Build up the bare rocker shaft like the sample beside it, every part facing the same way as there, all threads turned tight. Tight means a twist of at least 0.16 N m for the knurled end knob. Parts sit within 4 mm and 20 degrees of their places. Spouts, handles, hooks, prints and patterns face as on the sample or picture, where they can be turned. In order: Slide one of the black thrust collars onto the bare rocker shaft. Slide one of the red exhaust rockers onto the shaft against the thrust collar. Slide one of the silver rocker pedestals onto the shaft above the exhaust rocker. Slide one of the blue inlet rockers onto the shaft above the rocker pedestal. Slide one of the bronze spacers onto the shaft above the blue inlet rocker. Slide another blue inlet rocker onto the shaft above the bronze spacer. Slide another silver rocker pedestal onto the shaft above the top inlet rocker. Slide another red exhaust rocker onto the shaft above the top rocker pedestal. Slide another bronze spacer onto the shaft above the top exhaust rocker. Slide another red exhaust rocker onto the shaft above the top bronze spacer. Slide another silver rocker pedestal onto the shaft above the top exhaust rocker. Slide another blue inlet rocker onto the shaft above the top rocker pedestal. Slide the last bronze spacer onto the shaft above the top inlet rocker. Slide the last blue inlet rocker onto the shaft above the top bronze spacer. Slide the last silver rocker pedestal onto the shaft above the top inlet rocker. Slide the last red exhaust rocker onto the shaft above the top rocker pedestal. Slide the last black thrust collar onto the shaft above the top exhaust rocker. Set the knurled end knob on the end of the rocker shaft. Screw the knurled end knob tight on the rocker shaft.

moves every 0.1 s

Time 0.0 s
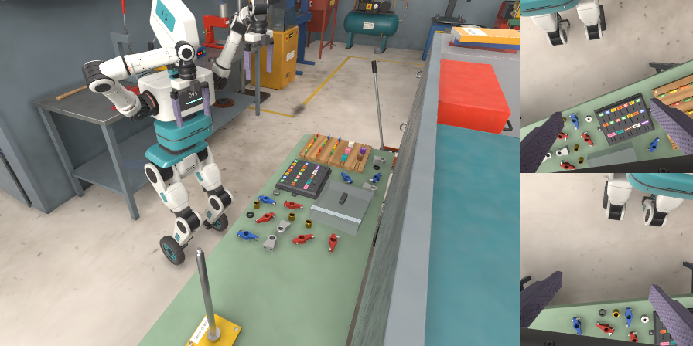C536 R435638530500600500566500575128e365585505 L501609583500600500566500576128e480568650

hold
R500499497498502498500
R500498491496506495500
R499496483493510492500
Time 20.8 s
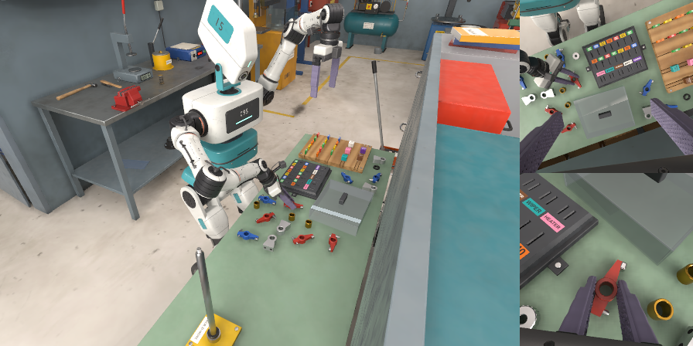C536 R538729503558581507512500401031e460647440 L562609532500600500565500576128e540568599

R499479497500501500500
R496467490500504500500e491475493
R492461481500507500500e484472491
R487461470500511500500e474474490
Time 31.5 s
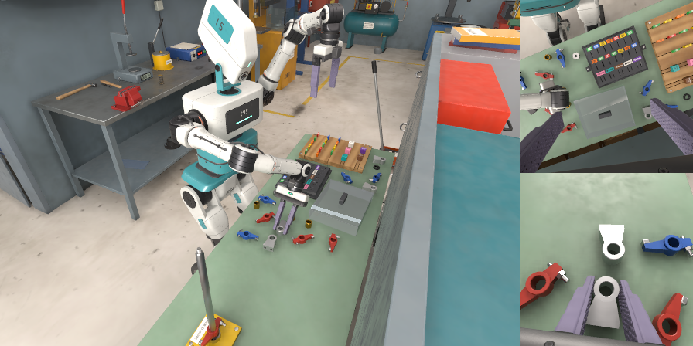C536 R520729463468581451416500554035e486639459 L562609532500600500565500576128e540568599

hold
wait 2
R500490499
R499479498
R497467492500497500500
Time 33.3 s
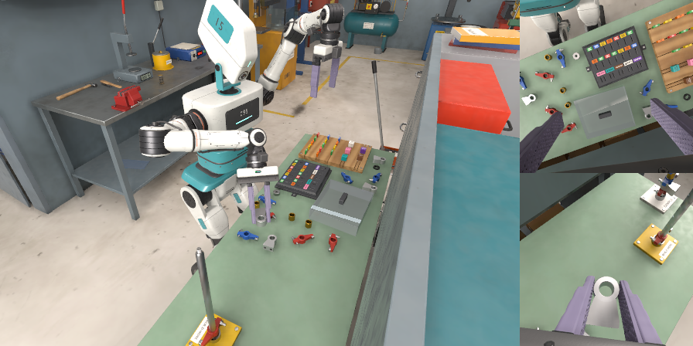C536 R500674421509581442401500486035e426609437 L562609532500600500565500576128e540568599

R484463466500483500500
R484463466500483501500
R484464466499482501500
R484464467499482500500
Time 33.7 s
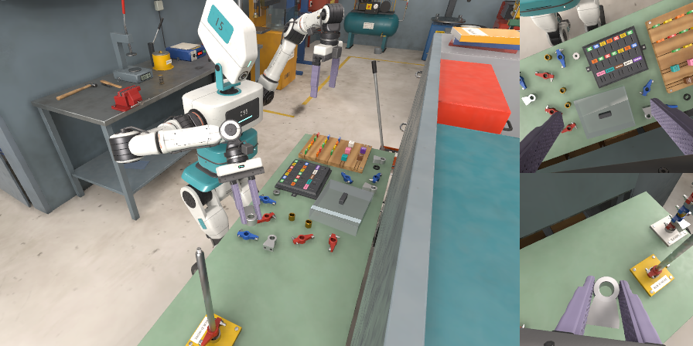C536 R493658406523581447408500460035e404614439 L562609532500600500565500576128e540568599

R483464467499483500500
R483464467499483500500
R484464467499483500500
R484464467499483501500e493498504
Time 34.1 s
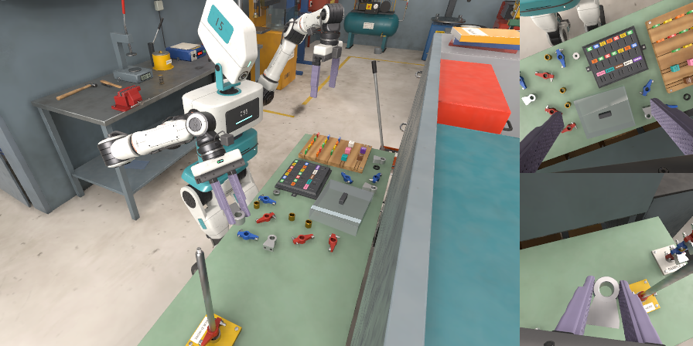C536 R485643392537581454421501438035e395619441 L562609532500600500565500576128e540568599

R483464468499483501500e498493503
R483465467499483500500
R481468465499483500500
R479476461499484500500
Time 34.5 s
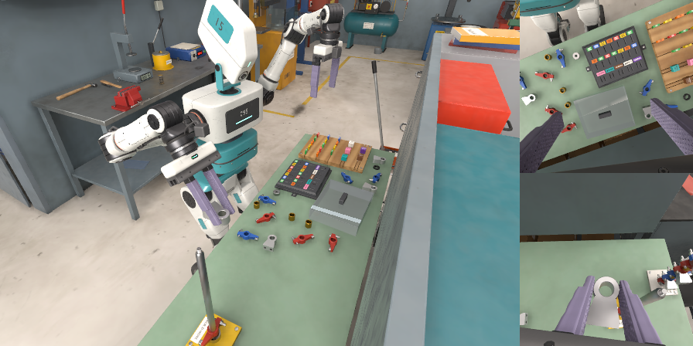C536 R477628377547581465440501420035e396616441 L562609532500600500565500576128e540568599

R478484459499486501500
R479494460499489500500
R480502464499492500500
R485507474499495501500
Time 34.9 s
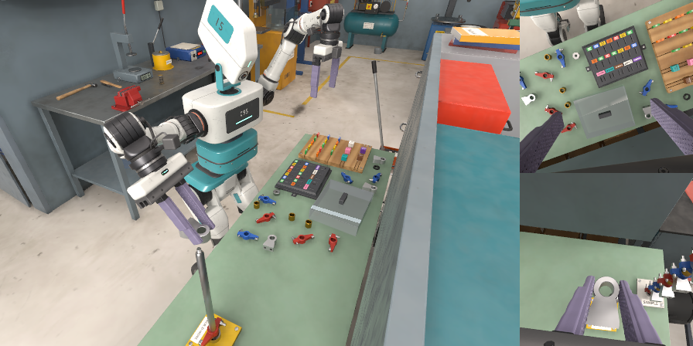C536 R468627361553581473454501411035e406611439 L562609532500600500565500576128e540568599

R492509486499497501500
R497506494
hold
hold
hold
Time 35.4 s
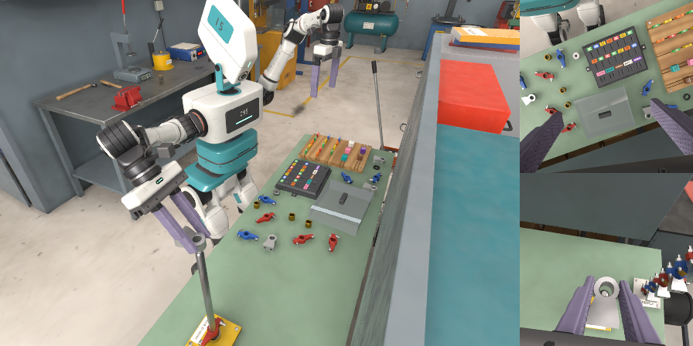C536 R467629359553581474455500411035e409610439 L562609532500600500565500576128e540568599

R500507500
R499515500
R499520500
R500521500
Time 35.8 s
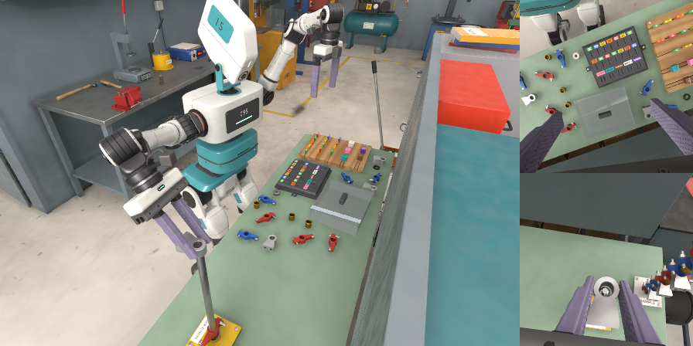C536 R466634358552581473455500411035e406614438 L562609532500600500565500576128e540568599

R500527501
R500536500
R500544500e481517503
R500550500e482519503
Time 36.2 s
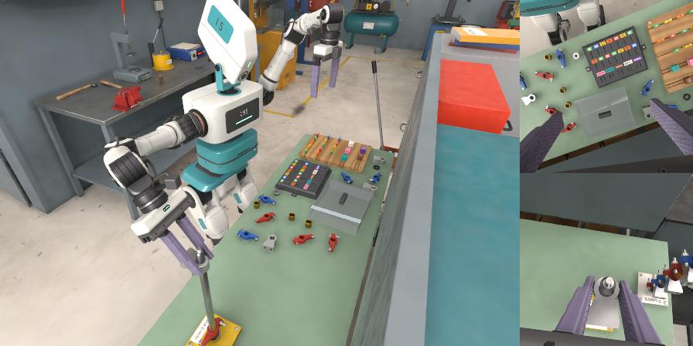C536 R467649359552581473455500411035e398621439 L562609532500600500565500576128e540568599

R499552500e484520503
R499553500
R500552500
R500552500
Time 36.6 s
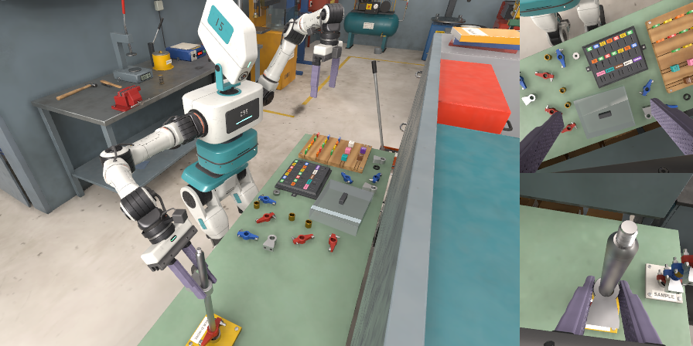C536 R467673359552581474455500411035e393629440 L562609532500600500565500576128e540568599

R499552500
R499553500
R500552500
R500550500
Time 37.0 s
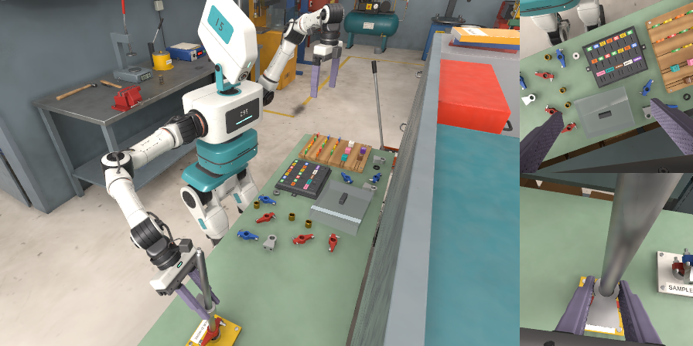C536 R467696359553581474455500411035e392634440 L562609532500600500565500576128e540568599

R499545500
R499538500
R499527500
R499517500500501501525
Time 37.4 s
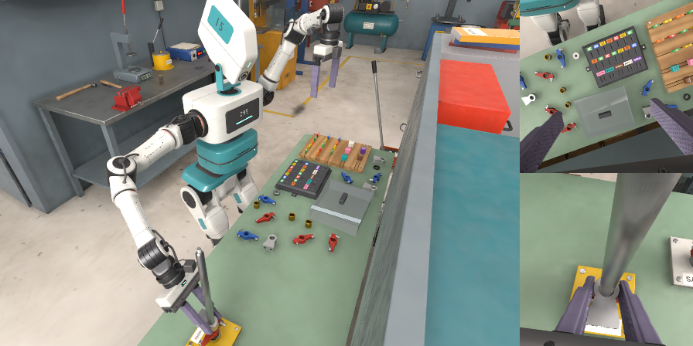C536 R467713359553581474455500411035e394638439 L562609532500600500565500576128e540568599

R499507500
R499502500500500500500e501498499
Re501497499
hold
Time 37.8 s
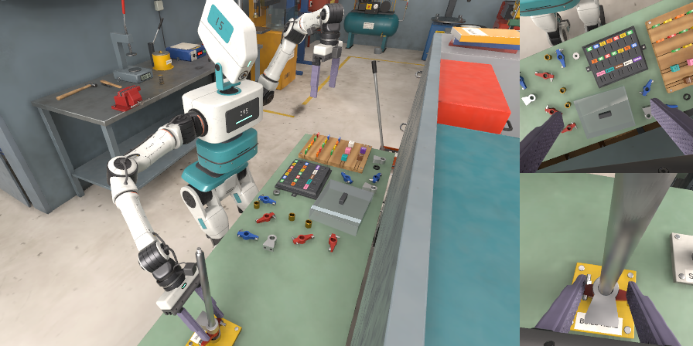C536 R466715359553581473455500411060e395637439 L562609532500600500565500576128e540568599

hold
hold
hold
R493493504
R486486508500500500540
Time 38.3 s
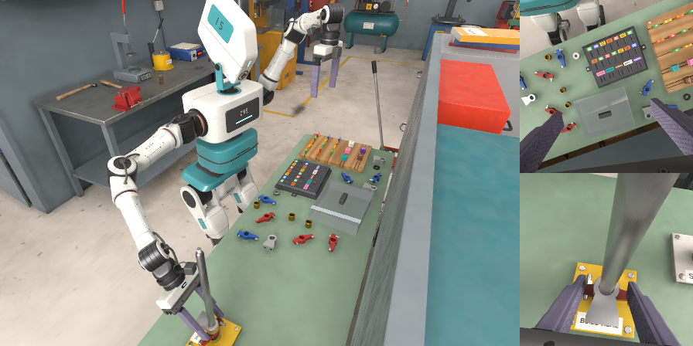C536 R465714359553581473455500411060e393637439 L562609532500600500565500576128e540568599

R479479515500499500540
R478476522500497500540
R488482531500493499540
R502490539500489499540
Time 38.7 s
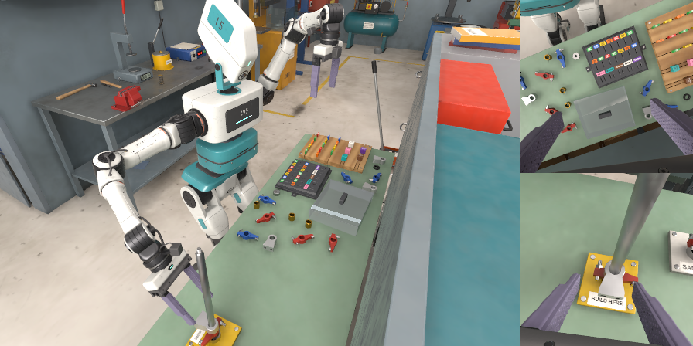C536 R458705369554580476459500409088e380638447 L562609532500600500565500576128e540568599

R513495546500486498524e483508514
R519498552500483498500e486508513
R521500555500482498500e488507512
R521500556500482497500e491506509
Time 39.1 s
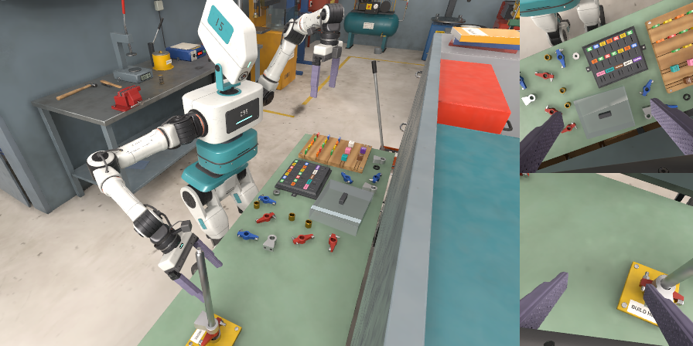C536 R465703390560579488482499402112e374641453 L562609532500600500565500576128e540568599

R521501556501483497500
R520501556501483498500
R520502556501483498500
R520502556501483498500
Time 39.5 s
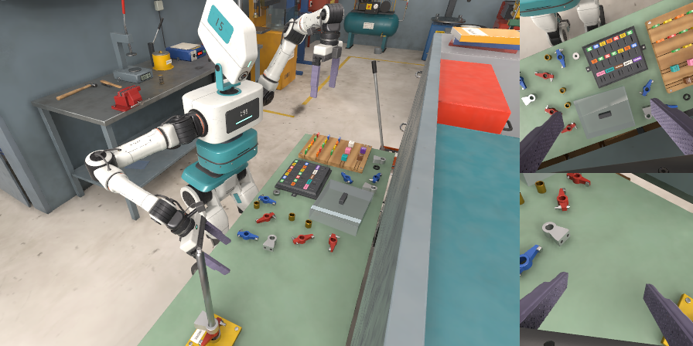C536 R474704415564577504507500400112e371642456 L562609532500600500565500576128e540568599

R519504556501483498500
R519505555501484498500
R519506555501484498500
R519507555501484499500
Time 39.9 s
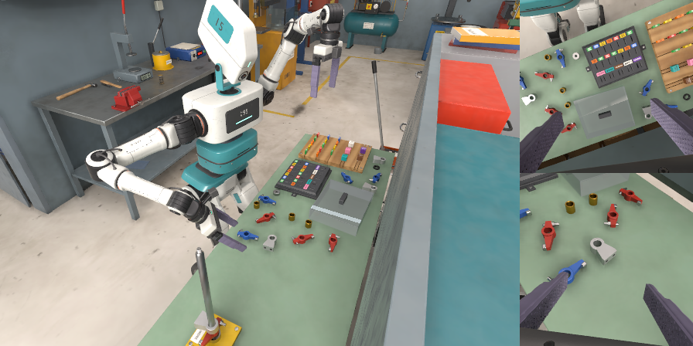C536 R483706439563575520531500405112e373641454 L562609532500600500565500576128e540568599

R519507554501484499500
R518507554501484499500
R518508555501483499500
R518508555501483499500
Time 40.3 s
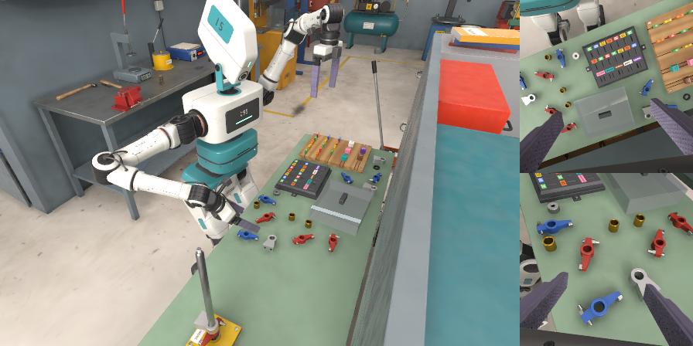C536 R491709463557574536553500415112e381639447 L562609532500600500565500576128e540568599

R518507554501483499500e538492477 Le500500500
R518507553501482499500
R518507553500482499500
R518508554501482499500
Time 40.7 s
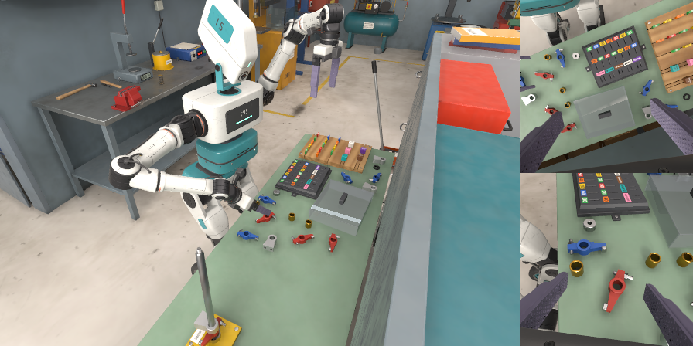C536 R499713486546573550574500433112e400636436 L562609532500600500565500576128e540568599

R517506549501484499500
R515505543501486499500e551500491
R510504532501489499500e540500496
R506503521501493500500
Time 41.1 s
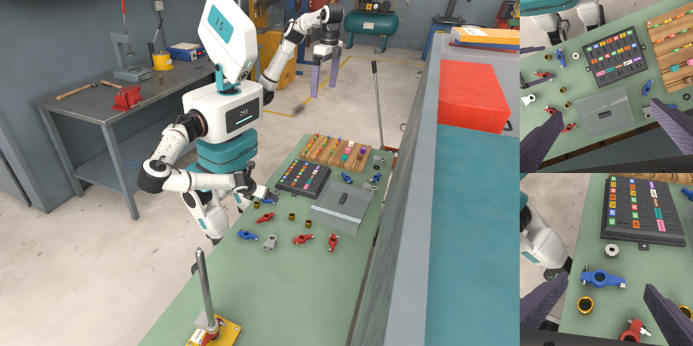C536 R506715505534572560587500450112e422636432 L562609532500600500565500576128e540568599

R503501509500496500500
hold
R500500500
hold
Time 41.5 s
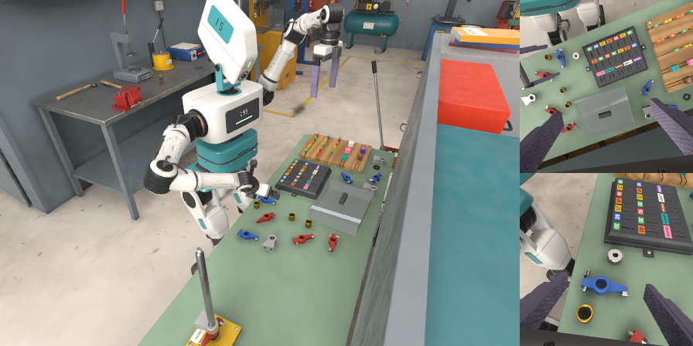C536 R507716507532572561589500454112e426636432 L562609532500600500565500576128e540568599

R501501501
R503507505
R505515510
R506521512
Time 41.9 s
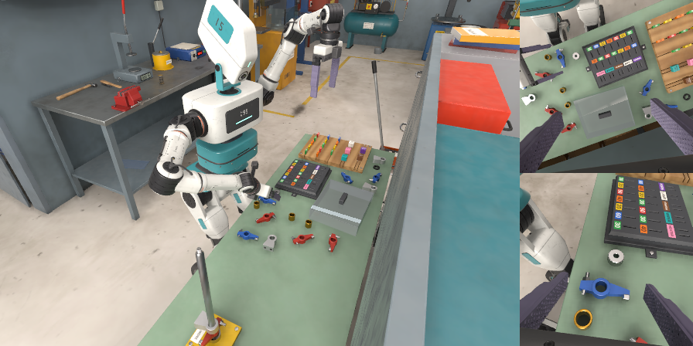C536 R508720511532572561589500454112e430637432 L562609532500600500565500576128e540568599

R506523510
R503521506
R501517502500500500460
R500510500500500500460
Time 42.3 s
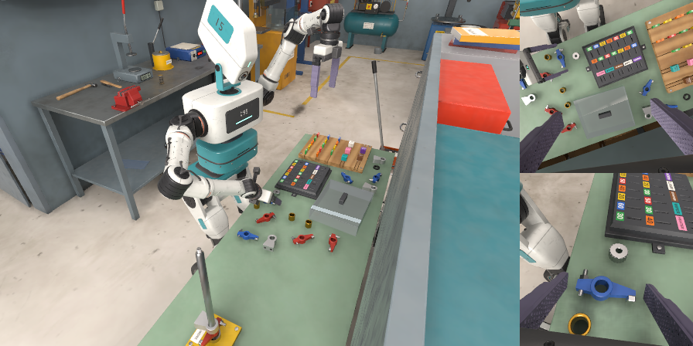C536 R509728513532572562589500454112e436642432 L562609532500600500565500576128e540568599

R500504500500500500460
hold
R500500500500500500460
R500500500500500500490
R500500500500500500490
R500500500500500500490
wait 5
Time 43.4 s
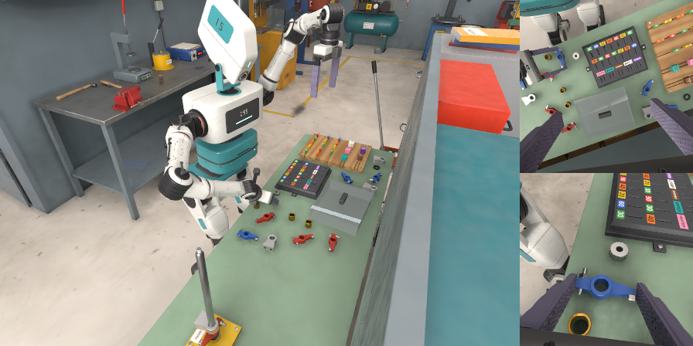C536 R510729513532572562589500454087e436643432 L562609532500600500565500576128e540568599

R500490499
R500479497500501500500
R498468490500503500500e481479498 Le500500501
R495461481500506500500
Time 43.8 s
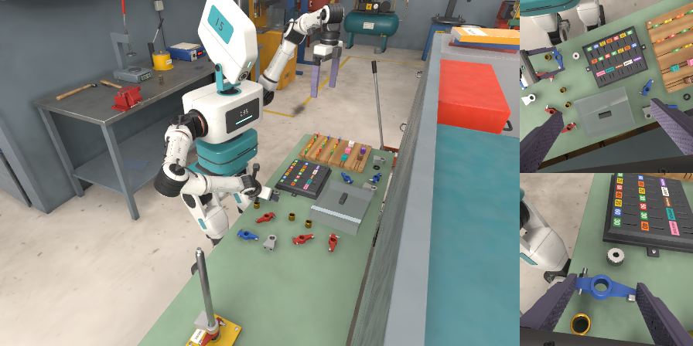C536 R509721511533572561588500452087e432638432 L562609532500600500565500576128e540568599

R492462470500509500500
R491466462500512500500
R489468458501513500500
R489468457501514500500
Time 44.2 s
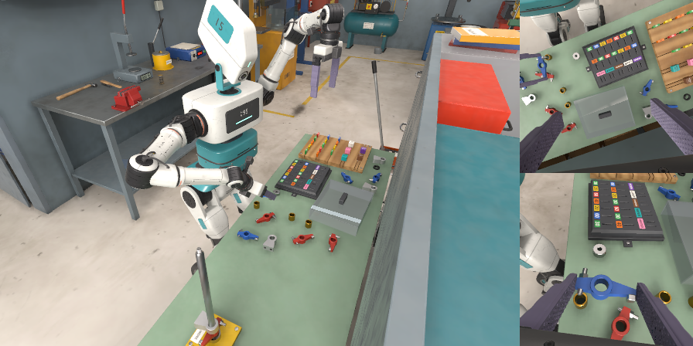C536 R505705495543572554578500438087e409632434 L562609532500600500565500576128e540568599

R489469456500514500500
R489470455500514500500
R489470455500513500500
R490469455500514500500
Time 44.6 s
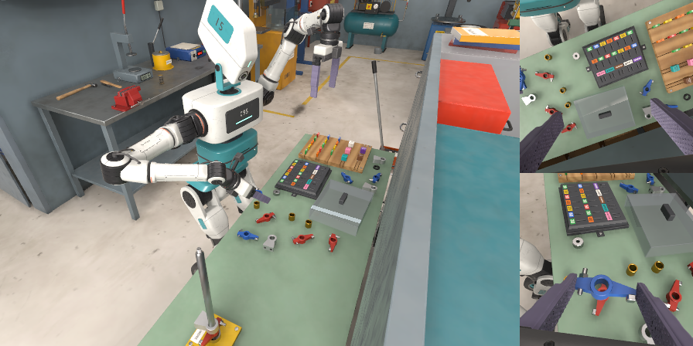C536 R500692476554572544564500423087e389634442 L562609532500600500565500576128e540568599

R490469455500514500500
R489470454500514500500
R489469454500514500500
R489469454500514500500
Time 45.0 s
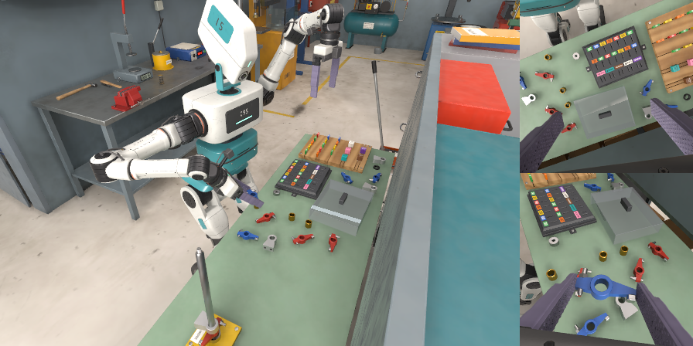C536 R495678457562572532546500411087e379638448 L562609532500600500565500576128e540568599

R488469454500514500500
R488469455500514500500
R488469455500514500500
R489469454500514500500
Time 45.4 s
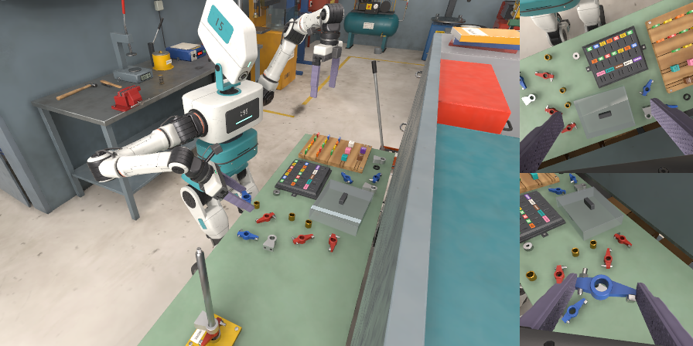C536 R489665437567572519527500404087e377639450 L562609532500600500565500576128e540568599

R489469454500514500500
R488470455499514500500
R488469455499514500500
R487469455500514500500
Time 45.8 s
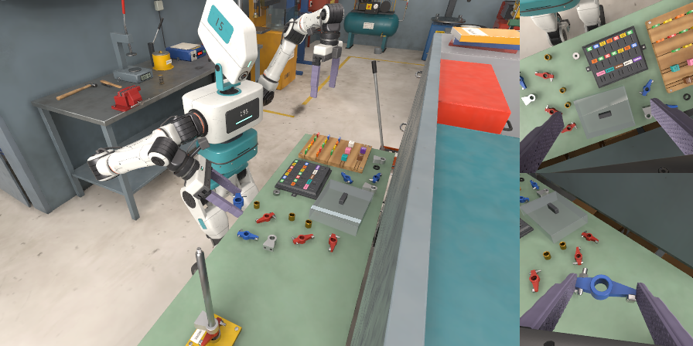C536 R483651417569572504506500400087e379636448 L562609532500600500565500576128e540568599

R487469455500514500500
R487469455499514500500
R488469455499514500500e513484493
R488469455499514500500e514482493
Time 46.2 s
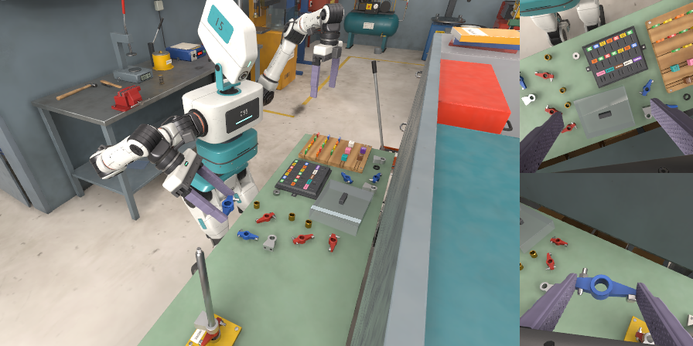C536 R477638397569572490485501401087e384631445 L562609532500600500565500576128e540568599

R487470454499514500500e516480493
R485474453500514500500
R485480450500513500500
R485488449499511500500
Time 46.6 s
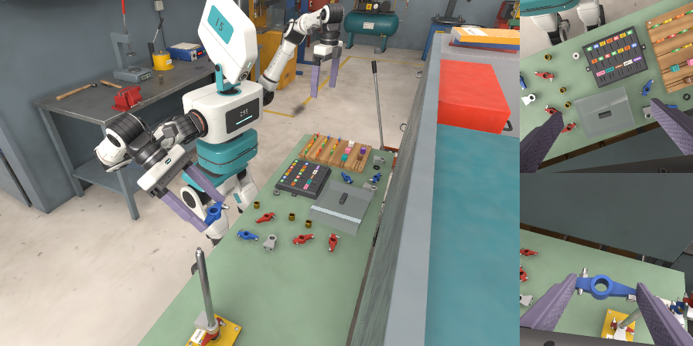C536 R471627377565572477466501406087e392622442 L562609532500600500565500576128e540568599

R486496451498510500500
R488502457499508500500
R491507470499505500500
R496510483
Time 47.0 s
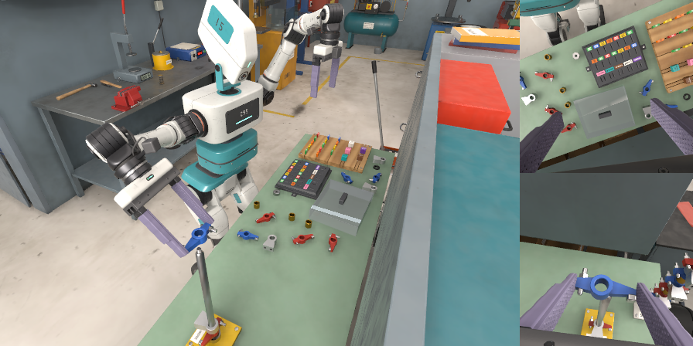C536 R465627359562572470456501410087e400618439 L562609532500600500565500576128e540568599

R498507493499501500500
hold
hold
hold
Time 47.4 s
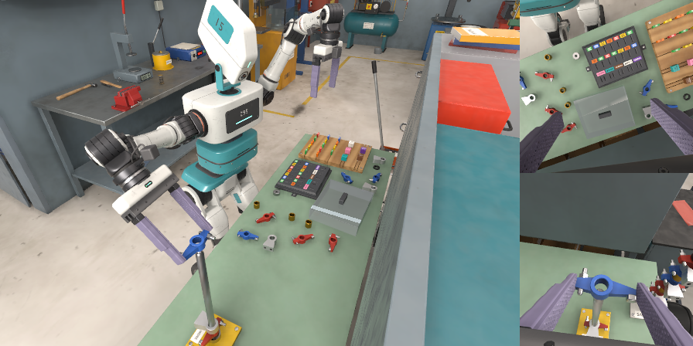C536 R465629358562572469455500411087e399618439 L562609532500600500565500576128e540568599

hold
R501506500
R501514501
R500518501
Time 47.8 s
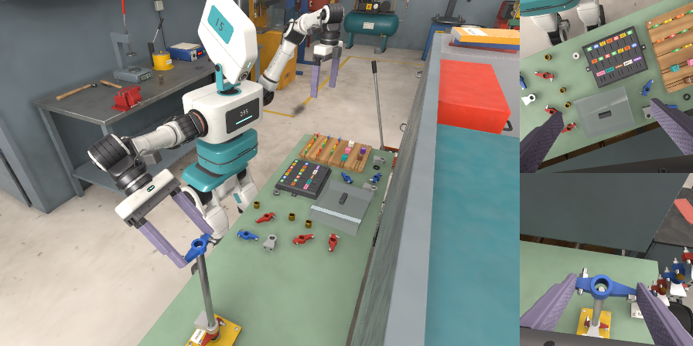C536 R465633358562572468455500411087e398620439 L562609532500600500565500576128e540568599

R499519500
R499524500
R500532500
R500540500
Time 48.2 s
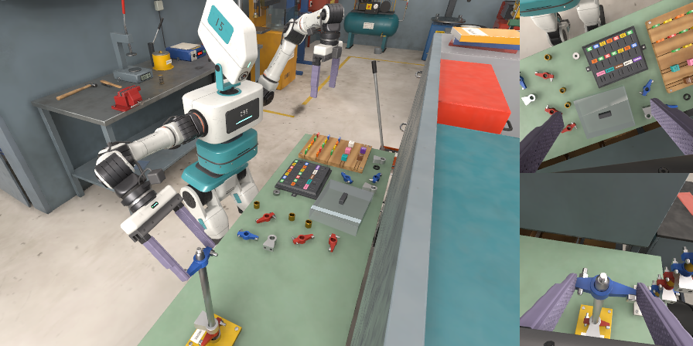C536 R465645358562572468455500411087e393626440 L562609532500600500565500576128e540568599

R500546500
R500549500
R500550500
R500549500
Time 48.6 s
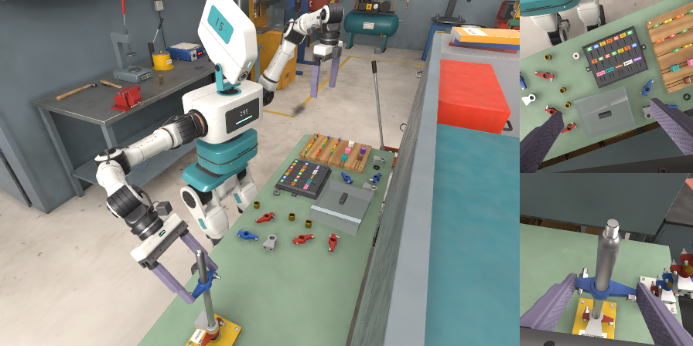C536 R465666358562572468455500411087e387633443 L562609532500600500565500576128e540568599

R500549500
R500549500
R500549500
R500549500
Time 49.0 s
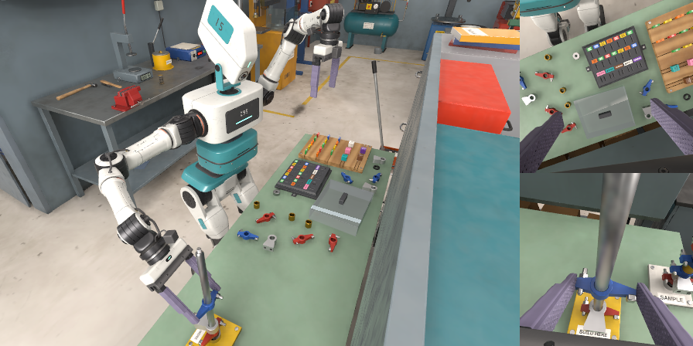C536 R465688358562572469455500411087e385637444 L562609532500600500565500576128e540568599

R500548500
R500542500e504501497
R499534500e505501496
R499523500e504501497
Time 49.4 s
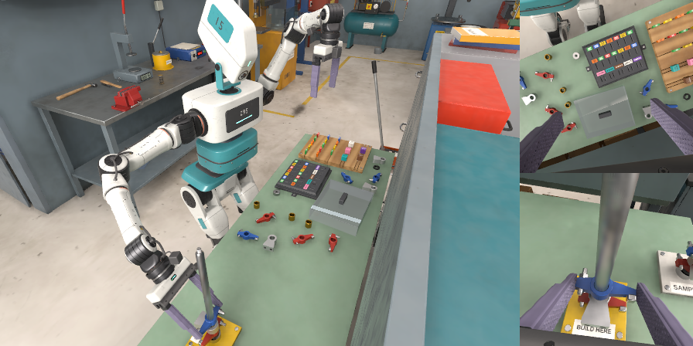C536 R465706358562572469455500411087e387638443 L562609532500600500565500576128e540567599

R500516500500500501524e503502498
R500507500e501501499
R500501500e500500500
Re499499500
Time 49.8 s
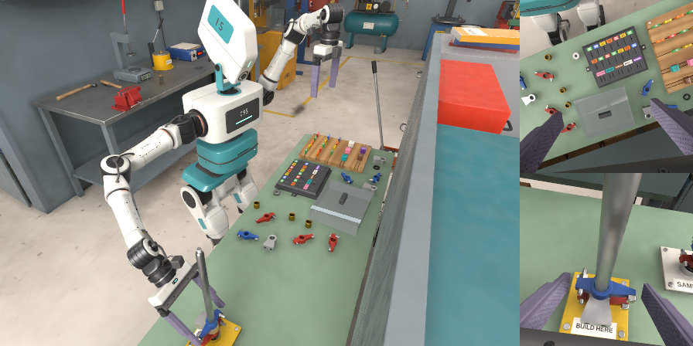C536 R465708358562572468455500411111e388638442 L562609532500600500565500576128e540568599

hold
hold
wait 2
R493494503
R486487508
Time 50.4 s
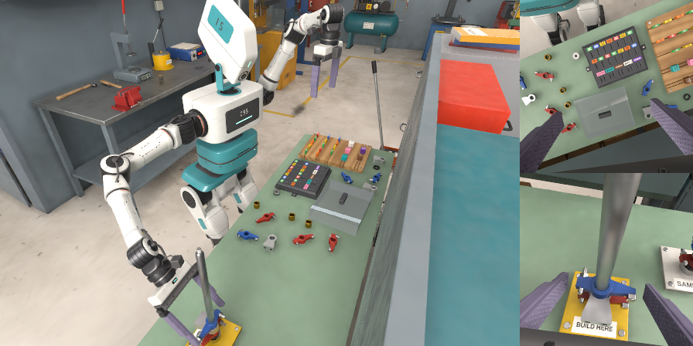C536 R464707358562572469455500411111e387638443 L562609532500600500565500576128e540568599

R481481514500499500500
R482479519500497500460
R492485527501494500460
R506493533501491501460
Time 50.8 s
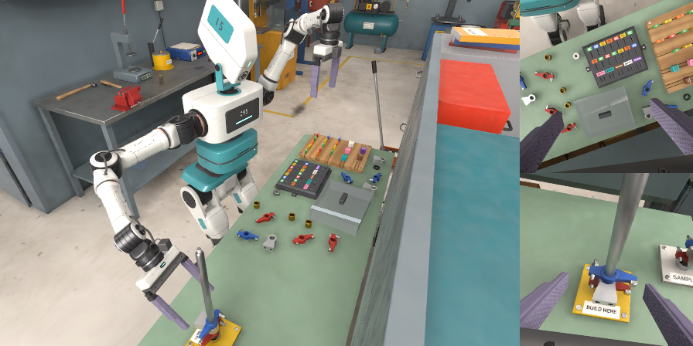C536 R457700367563572471459500409111e377639450 L562609532500600500565500576128e540568599

R519500539501489501500
R527505544501487501460
R531507546501485501470
R532507546501484502500
